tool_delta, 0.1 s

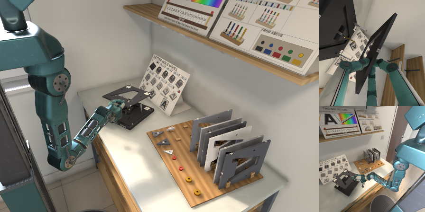R -221 708 1110, 18 2 98, -1 -100 2, 1, tips 0 -15 152, 6 3 152, -5 3 150. Base. Camera 1713, 0 55 83, 100 -1 0

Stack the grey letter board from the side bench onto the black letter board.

R500493500499500500535t499536473i479481481m533474456 B500500500
